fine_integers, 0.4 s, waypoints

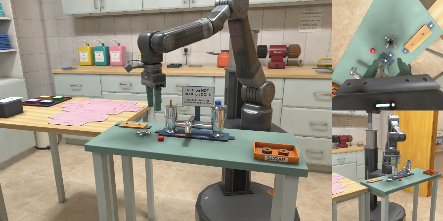R 304 -509 931, 0 1 -100, -93 -36 0, 55. Camera 1239 -562 1175, -96 10 -27, 11 99 -3
30447,-50888,93149,-25812,17782,76,5500

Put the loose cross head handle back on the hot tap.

30347,-55281,85968,-25851,17802,8,5500
